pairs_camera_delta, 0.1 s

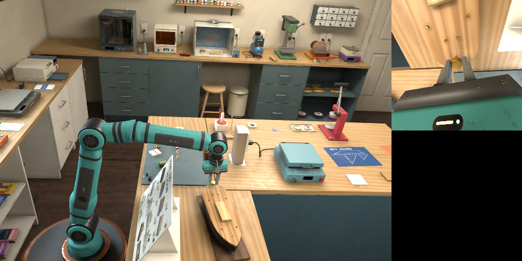R 85 251 1557, -6 86 51, -97 6 -22, 25. Base. Camera 1127, 6 -86 -51

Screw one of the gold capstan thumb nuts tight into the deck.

position x=+1 y=+4 z=+1 rotation rx=-0.1 ry=+0.1 rz=-0.2 grip=-9 | base forward=+0 left=+0 turn_left=+0.0
